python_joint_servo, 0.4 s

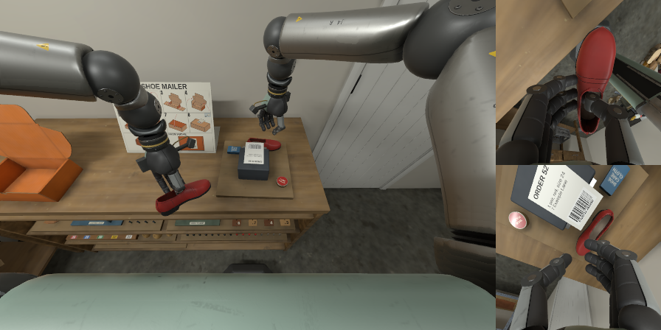R joints 115 10 -120 73 -72 29 118, 632 -92 169, 4 -1 -100, 84 55 3, 19, tips 0 -19 145, 23 18 147, 0 18 146, -23 18 146. L joints 134 43 -129 129 -65 37 -145, 360 204 171, -28 -7 -96, -66 -70 25, 0, tips 0 7 143, 23 -9 146, 0 -7 145, -23 -5 145. Torso joints 737. Base. Head 0 53. Camera 131 1 596, 60 0 -80, 0 -100 0
right.servo_j([2.009, 0.181, -2.099, 1.273, -1.257, 0.498, 2.055])
right.gripper.move(0.019)
right.move_thumb(0.000, -0.019, 0.145)
right.move_index(0.023, 0.018, 0.147)
right.move_middle(0.000, 0.018, 0.146)
right.move_ring(-0.023, 0.018, 0.146)
left.servo_j([2.341, 0.751, -2.257, 2.246, -1.126, 0.643, -2.530])
left.gripper.move(0.000)
left.move_thumb(0.000, 0.007, 0.143)
left.move_index(0.023, -0.009, 0.146)
left.move_middle(0.000, -0.007, 0.145)
left.move_ring(-0.023, -0.005, 0.145)
torso.move(0.737)
base.move(0.000, 0.000, 0.000)
head.move(0.001, 0.921)

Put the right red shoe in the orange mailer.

right.servo_j([1.865, 0.014, -2.107, 0.909, -1.259, 0.464, 2.441])
right.gripper.move(0.020)
right.move_thumb(0.000, -0.020, 0.145)
right.move_middle(0.000, 0.018, 0.147)
left.servo_j([2.343, 0.751, -2.255, 2.247, -1.127, 0.647, -2.527])
left.move_thumb(0.000, -0.013, 0.131)
left.move_index(0.023, 0.001, 0.141)
left.move_middle(0.000, 0.004, 0.140)
left.move_ring(-0.023, 0.005, 0.140)
